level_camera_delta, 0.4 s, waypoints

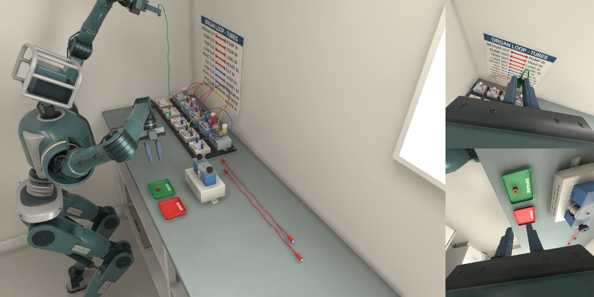R -249 798 1131, 18 91 -36, 89 0 45, 28. L -276 347 1590, 74 43 51, 57 -1 -82, 13. Base. Camera 973, 1 55 83, 100 -2 0

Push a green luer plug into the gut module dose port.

R501501499500500500500 L501500498500501500487 B500499498
